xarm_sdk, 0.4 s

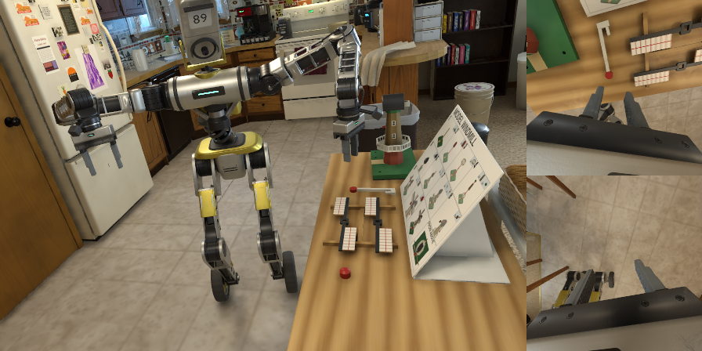R 423 -299 231, 15 9 -98, 21 -98 -5, 70. L 379 443 138, 0 0 -100, 76 -64 0, 37. Base. Camera 1442 244 624, -90 -7 -43, 0 99 -16
right.set_servo_cartesian([422.8, -298.5, 231.3, -176.9, -9.6, 11.9])
right.set_gripper_position(542)
left.set_servo_cartesian([379.3, 442.9, 138.0, -179.9, 0.2, 49.9])
left.set_gripper_position(284)
base.move(0.0, 0.0, 0.0)

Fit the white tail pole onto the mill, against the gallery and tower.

left.set_servo_cartesian([376.8, 477.7, 70.7, -180.2, -0.1, 66.5])
left.set_gripper_position(179)
base.move(0.3, 0.0, 0.0)
